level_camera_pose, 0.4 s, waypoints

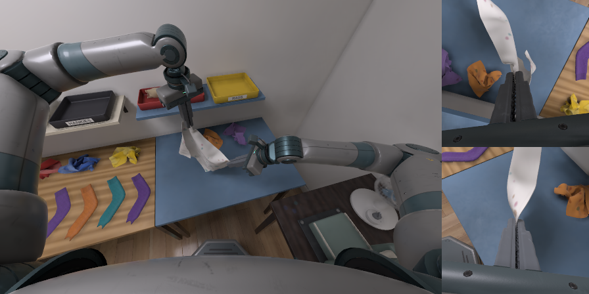R 43 542 334, -59 75 28, 43 1 90, 2. L -122 383 415, -2 100 8, -75 4 -66, 3. Base. Head 0 52. Camera 807, 0 79 62, 100 0 0
R511635334441575528543501590002 L470596354498600508425504434003 B500500500 E500500

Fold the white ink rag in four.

R516634331461586532563500578000 L476603365497599511429505430006
